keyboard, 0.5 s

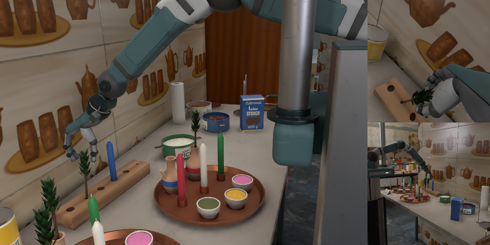R -299 363 818, 0 100 0, -95 0 32, 45, tips 15 17 125, 24 76 126, 7 77 125. Base. Camera 529, -2 32 95, 100 5 0

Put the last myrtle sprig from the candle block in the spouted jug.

> f14 x21 thumb 0 6 0 index 0 -7 0 middle 0 -6 0
